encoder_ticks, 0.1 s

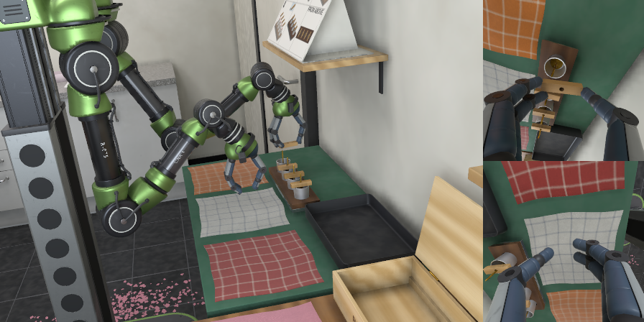R joints -16 -6 139 -12 -92 -167, 424 -147 117, 3 0 -100, -100 4 -3, 29, tips 0 -24 146, 12 22 147, -12 22 147. L joints -12 23 105 -10 -90 -159, 614 111 133, -1 -10 -99, 98 18 -3, 54, tips 0 35 145, 12 -40 147, -12 -31 146. Torso joints 568. Base. Camera 260 -1405 695, 12 92 -37, 98 -16 -10
1866,1978,3629,1914,1000,151,29,0,-24,146,12,22,147,-12,22,147,1910,2306,3241,1937,1029,243,54,0,35,145,12,-40,147,-12,-31,146,568,0,0,2048

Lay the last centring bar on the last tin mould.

1866,1978,3629,1914,1000,151,29,0,-24,146,12,22,146,-12,22,147,1907,2283,3276,1975,1023,193,39,0,31,144,12,-33,146,-12,-32,146,568,0,0,2048
